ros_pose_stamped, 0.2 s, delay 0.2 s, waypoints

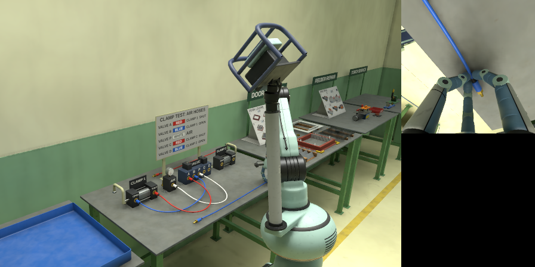R 264 -316 15, 0 0 -100, 51 -86 0, 6, tips 0 -3 147, 13 10 147, -12 6 145. Base. Camera -696 1291 932, 65 -68 -32, -72 -70 3
pose: {position: {x: 0.2642, y: -0.3161, z: 0.0148}, orientation: {x: 0.965, y: 0.263, z: 0.002, w: 0.000}}
gripper: {position: 0.0058}
thumb: {thumb_x: 0.0000, thumb_y: -0.0030, thumb_z: 0.1466}
index: {index_x: 0.0128, index_y: 0.0101, index_z: 0.1465}
middle: {middle_x: -0.0118, middle_y: 0.0063, middle_z: 0.1446}
base: {forward: 0.0000, left: 0.0000, turn_left: 0.000}

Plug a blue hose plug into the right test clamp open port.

pose: {position: {x: 0.2726, y: -0.3198, z: 0.0429}, orientation: {x: 0.944, y: 0.330, z: 0.001, w: 0.006}}
gripper: {position: 0.0190}
thumb: {thumb_x: 0.0000, thumb_y: 0.0196, thumb_z: 0.1301}
index: {index_x: -0.0158, index_y: -0.0094, index_z: 0.1245}
middle: {middle_x: 0.0133, middle_y: -0.0077, middle_z: 0.1265}
base: {forward: -0.0004, left: 0.0000, turn_left: 0.000}
